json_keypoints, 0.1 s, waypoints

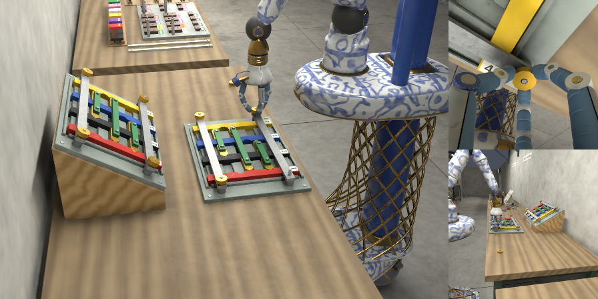R 375 108 56, -1 2 -100, 7 -100 -2, 23, tips 0 -19 146, 18 10 146, -15 10 146. Base. Camera 741 1558 784, -15 -85 -51, -98 18 0
{"arm": {"points": [376.1, 105.7, 175.7, 373.8, 129.1, 56.1, 376.6, 86.6, 55.4], "thumb": [0.0, -18.7, 145.9], "index": [18.1, 10.0, 146.0], "middle": [-15.5, 10.2, 145.8]}, "base": [0.0, 0.0, 0.000]}

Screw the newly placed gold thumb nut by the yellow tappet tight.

{"arm": {"points": [377.2, 106.2, 176.8, 382.2, 121.5, 56.9, 370.0, 94.4, 56.6], "thumb": [0.0, -19.7, 145.9], "index": [17.1, 10.0, 146.0], "middle": [-16.5, 10.2, 145.8]}, "base": [0.1, 0.3, 0.000]}
